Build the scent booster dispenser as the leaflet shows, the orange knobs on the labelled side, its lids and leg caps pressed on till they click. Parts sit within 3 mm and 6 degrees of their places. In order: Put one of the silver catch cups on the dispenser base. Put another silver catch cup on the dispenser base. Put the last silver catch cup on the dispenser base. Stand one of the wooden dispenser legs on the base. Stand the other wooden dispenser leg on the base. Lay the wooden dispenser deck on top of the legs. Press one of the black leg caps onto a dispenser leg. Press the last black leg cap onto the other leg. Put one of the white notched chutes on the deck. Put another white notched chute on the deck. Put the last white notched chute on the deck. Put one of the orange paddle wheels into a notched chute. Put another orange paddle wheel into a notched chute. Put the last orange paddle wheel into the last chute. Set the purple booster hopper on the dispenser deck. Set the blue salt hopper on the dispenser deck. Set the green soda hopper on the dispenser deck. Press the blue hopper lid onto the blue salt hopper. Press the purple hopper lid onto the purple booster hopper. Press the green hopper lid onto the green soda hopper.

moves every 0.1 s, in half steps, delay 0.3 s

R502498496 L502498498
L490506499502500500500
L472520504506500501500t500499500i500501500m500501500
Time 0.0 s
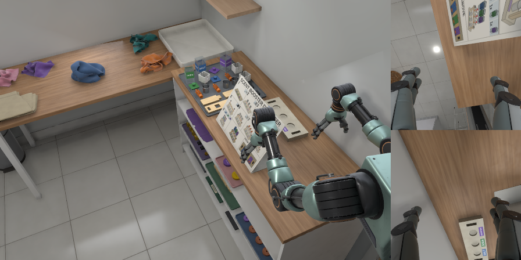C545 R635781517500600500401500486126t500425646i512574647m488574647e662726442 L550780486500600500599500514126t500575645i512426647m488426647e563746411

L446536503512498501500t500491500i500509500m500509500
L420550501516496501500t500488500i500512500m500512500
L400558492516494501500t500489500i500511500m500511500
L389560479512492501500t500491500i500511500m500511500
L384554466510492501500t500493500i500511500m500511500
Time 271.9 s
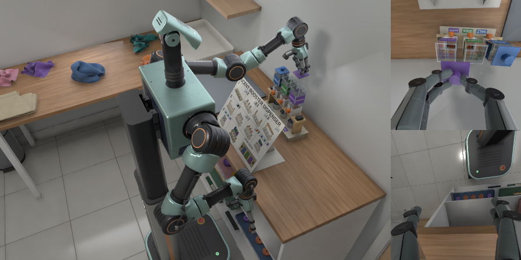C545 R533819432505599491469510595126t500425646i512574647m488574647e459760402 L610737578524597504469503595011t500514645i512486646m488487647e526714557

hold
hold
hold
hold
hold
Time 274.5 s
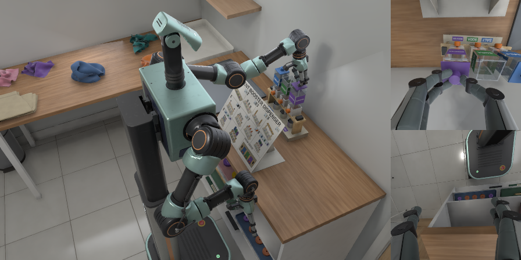C545 R533819432505599490469511594126t500425646i512574647m488574647e460760400 L608748573518598503469503595011t500514645i512486646m488487647e525720552

L496510499
L496508499
L496506501
L496504501
hold
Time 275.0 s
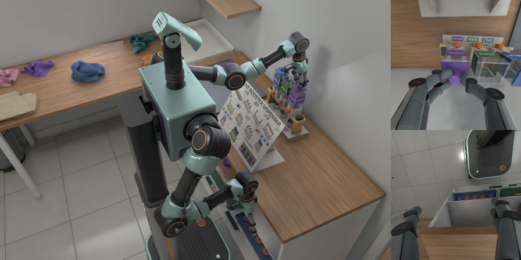C545 R533819432505599490469511594126t500425646i512574647m488574647e460760400 L608751573518598503469502595011t500514645i512486646m488487647e525721552

hold
L498506499
L498510499
L496514501
L496518501
L497522501
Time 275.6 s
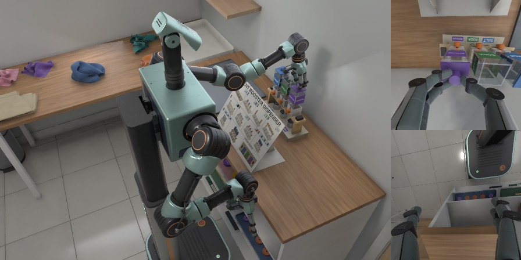C545 R533819432505599490469511594126t500425646i512574647m488574647e460760400 L608752573518598503469503595011t500514645i512486646m488487647e525722552

L497524501
L497526501
hold
L497526501
hold
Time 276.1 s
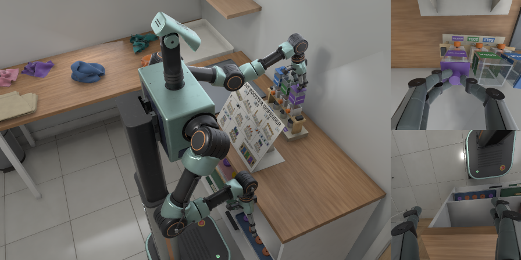C545 R532819432505599490469511595126t500425646i512574647m488574647e460760401 L608753573519598503469503595011t500514645i512486646m488487646e525722552

hold
L497512501499500502500
L496502501500500500500t500487495i500509497m500510496
L497498501t500496499i500503499m500504499
L496498499t500501500i500499500m500499500
Lt500502500i500498500m500498500
Lt500503500i500497500m500497500
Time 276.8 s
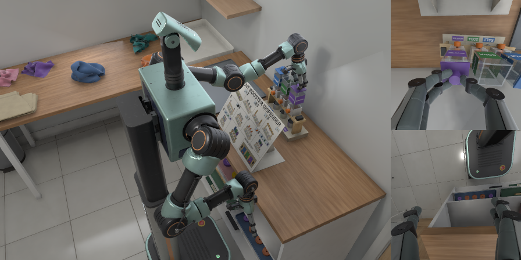C545 R533819432505599490469511594126t500425646i512574647m488574647e460760401 L608752573519598503469503595011t500515645i512485646m488487646e524723552

Lt500504500i500496500m500496500
hold
Li500499500
hold
L496486501
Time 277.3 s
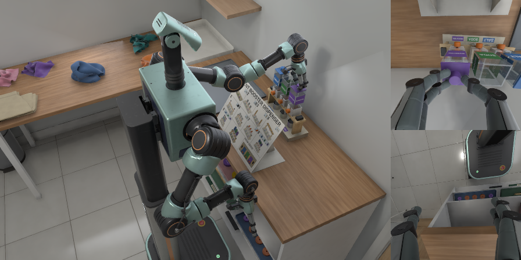C545 R533819432505599490469511594126t500425646i512574647m488574647e460760400 L607752573519598503469503595019t500519646i512482646m488483647e524723552

L490464503499500497500
L488452528500498487500m500498500
L487454566501496473500t500501500i500499501
L478460598503494463500t500505500i500495501m500494500
L462464612504494459500
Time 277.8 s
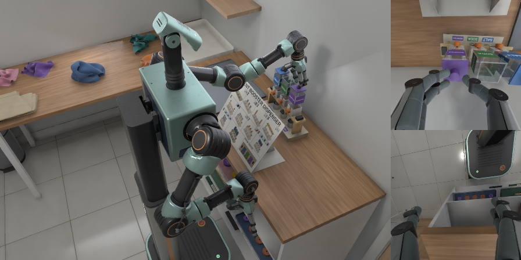C545 R533819432505599490469511594126t500425646i512574647m488574647e460760400 L607748573521598503469504595022t500520646i512481646m488481647e524723552

L445472612504496465500i500496500
L428482606501496473500t500502500
L416492593498496482500
L402498584495496490500i500499500
L394502570492498497500
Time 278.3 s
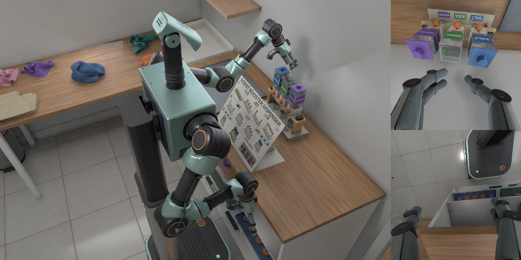C545 R533819432505599490469511594126t500425646i512574647m488574647e460760400 L598739600550587507467511594032t500525646i512477647m488476647e513735567

L387508561490500503500
L384518552491502507500
L389534543490504511500
L394552536488506515500
L401566533490508516500
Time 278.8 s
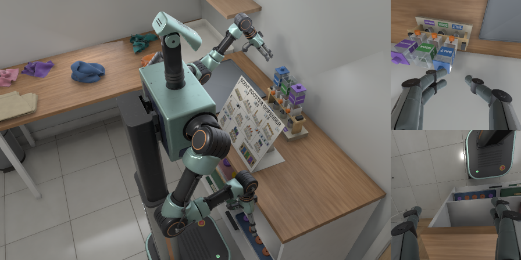C545 R533819432505599490469511594126t500425646i512574647m488574647e460760400 L571740620554584504466518592033t500526646i512476647m488475647e487742591

L408576531490506516500
L416584532488504515500
L421590536489502513500
L422592540492500512500
L421588542494498511500
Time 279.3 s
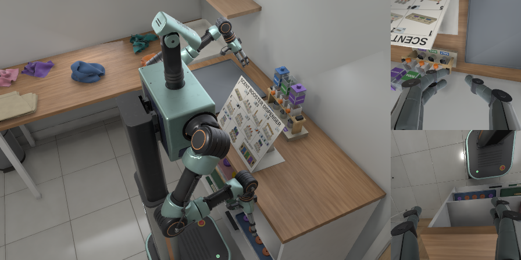C545 R533819432505599490469511594126t500425646i512574647m488574647e460760400 L544756629543590494467522592033t500526646i512476647m488475647e455739605

L417584547497496509500
L416576551499496508500
L412570556501496509500
L411562557506496508500
L410556561507498509500
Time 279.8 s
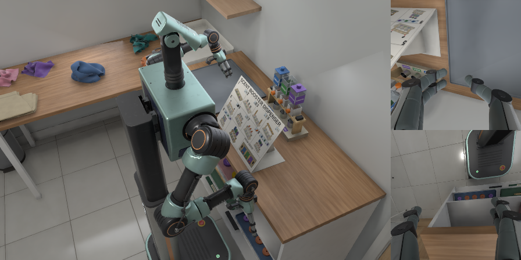C545 R533819433505599490469511594126t500425646i512574647m488574647e460760400 L523781641534593488464525590033t500526646i512476647m488475647e436732607

L409552565509500510500
L405548568512500508500
L402542567514500509500
L397538567513500511500
L407532558513500511500
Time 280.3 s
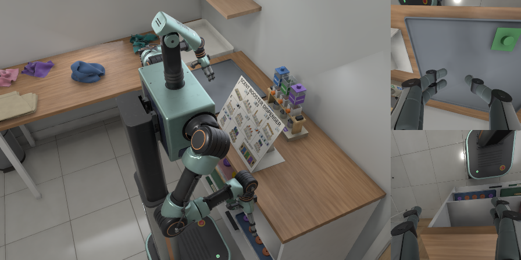C545 R533819433505599490469511594126t500425646i512574647m488574647e460760400 L499797658526596493461517590033t500526646i512476647m488475647e427726608

L423528543511500510500
L449524529508500507500
L481524512
L499520502
hold
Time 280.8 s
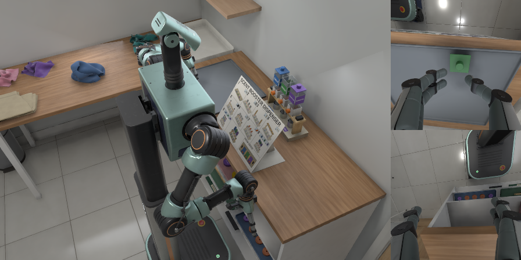C545 R532819433505599490469511594126t500425646i512574647m488574647e460760400 L475807673518598503460505592033t500526646i512476647m488475647e424723608

L501500496
hold
hold
hold
hold
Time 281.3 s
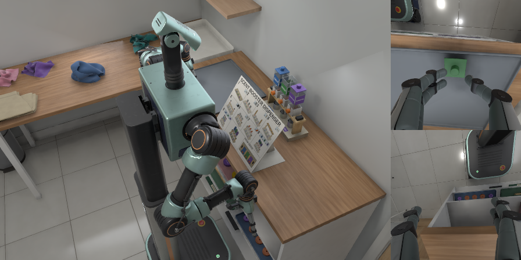C545 R533819432505599490469511594126t500425646i512574647m488574647e460760400 L474811674517598504460504592033t500526646i512476647m488475647e426728607

L501496496
L502496494
hold
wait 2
L502508501502502501500
L504518501
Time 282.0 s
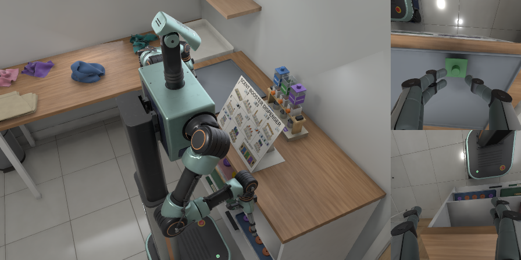C545 R533819432505599490469511594126t500425646i512574647m488574647e460760400 L474811674517598504460503592033t500526646i512476647m488475647e426727607

L504526499
L506528500
L505526498
L505520498t500496500i500505500m500505500
L503514499t500495500m500506500
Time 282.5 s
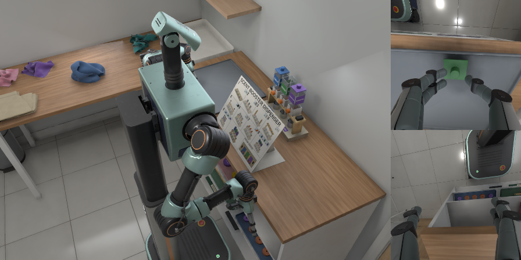C545 R533819433505599490469511594126t500425646i512574647m488574647e460760400 L475816675517598504461503592033t500526646i512476647m488475647e430733605

L501510498t500495500i500505500
Lt500495500i500505500m500506500
Lt500495500i500505500m500506500
Lt500495500i500505500m500506500
Lt500495500i500506500m500506500
